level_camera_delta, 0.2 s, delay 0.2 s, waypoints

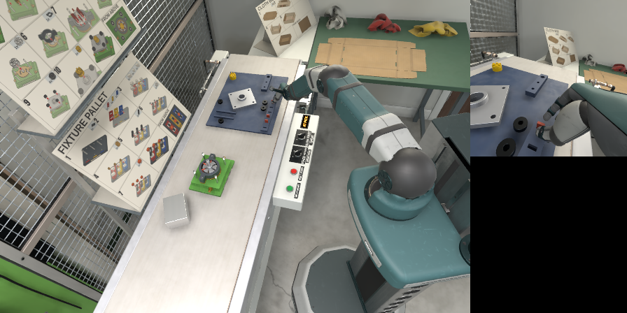R 63 1040 1114, -50 85 16, 32 1 95, 6, tips 15 32 125, 15 62 125, 6 44 74. Base. Camera 1077, -10 79 60, 99 12 0

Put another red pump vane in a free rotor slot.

R500504500500502499498t500503500i500498500m500500500 B501500500
